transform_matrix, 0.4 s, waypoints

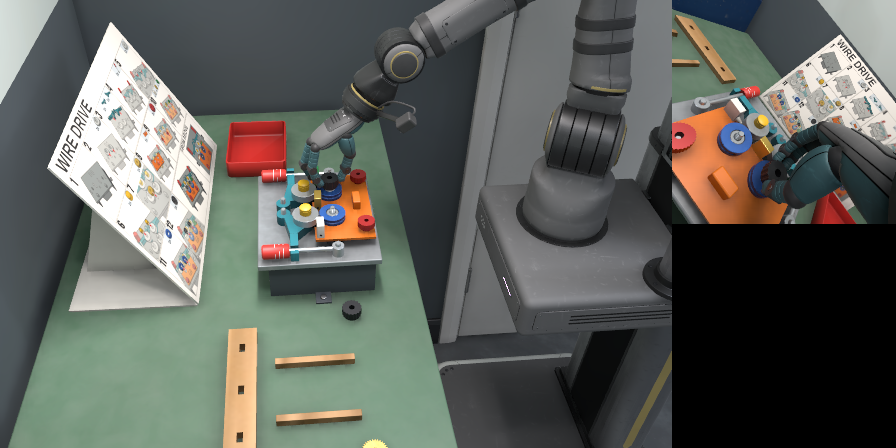R 447 -16 943, 0 -1 -100, 99 16 0, 22, tips 14 22 104, 20 57 105, 5 57 105. Base. Camera 507 832 1583, -6 -75 -66, -100 8 0
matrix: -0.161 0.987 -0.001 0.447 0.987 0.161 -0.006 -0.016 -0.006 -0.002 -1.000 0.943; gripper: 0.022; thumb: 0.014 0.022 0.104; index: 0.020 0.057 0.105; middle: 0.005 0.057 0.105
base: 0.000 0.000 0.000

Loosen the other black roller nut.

matrix: -0.938 0.346 0.001 0.448 0.346 0.938 -0.005 -0.017 -0.002 -0.005 -1.000 0.946; gripper: 0.000; thumb: 0.014 0.042 0.097; index: 0.019 0.048 0.102; middle: 0.004 0.048 0.101
